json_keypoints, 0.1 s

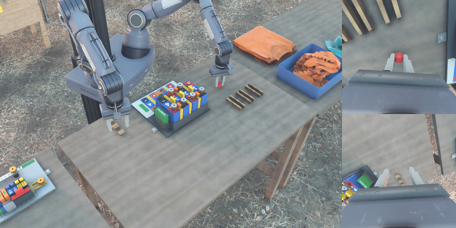R 371 -434 216, 0 0 -100, -66 -75 0, 57. L 552 196 40, 0 1 -100, -71 -70 -1, 23. Base. Camera 992 -1107 1213, -34 60 -72, 87 49 0
{"right": {"points": [371.1, -434.0, 336.4, 396.2, -404.8, 216.5, 345.9, -462.6, 216.4]}, "left": {"points": [551.4, 195.2, 160.4, 536.8, 180.8, 40.3, 567.2, 211.0, 40.6]}, "base": [0.0, 0.0, 0.000]}

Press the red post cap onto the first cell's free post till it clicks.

{"right": {"points": [371.0, -433.7, 336.5, 396.2, -404.5, 216.6, 345.8, -462.4, 216.5]}, "left": {"points": [531.6, 164.1, 199.0, 524.8, 157.6, 78.9, 539.3, 172.0, 79.1]}}
